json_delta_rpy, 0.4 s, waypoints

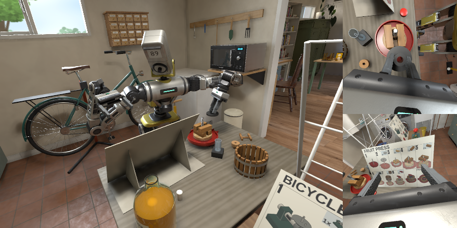R 305 -337 295, 85 33 -41, 35 -93 -3, 110. L 319 183 182, -9 -41 -91, -98 20 0, 31. Base. Camera 1083 -423 570, -84 37 -39, 43 90 -6

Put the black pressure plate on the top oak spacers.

{"right": {"position": {"x": -0.1, "y": -0.1, "z": -0.2}}, "left": {"position": {"x": 18.2, "y": -35.4, "z": 31.1}, "rotation": {"roll": -0.2, "pitch": 0.1, "yaw": 3.0}, "grip": 0.09}}
